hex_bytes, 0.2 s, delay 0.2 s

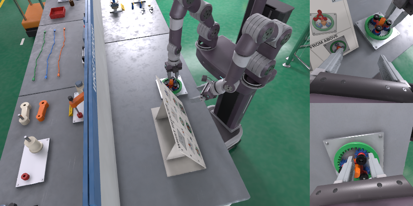R 75 911 950, -1 100 0, 97 1 26, 37. L 191 860 755, -61 71 36, 50 0 86, 90. Base. Camera 974, -3 77 63, 100 4 0

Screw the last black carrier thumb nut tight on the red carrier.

8008008008048057F49A38008008008008008000A9800800800
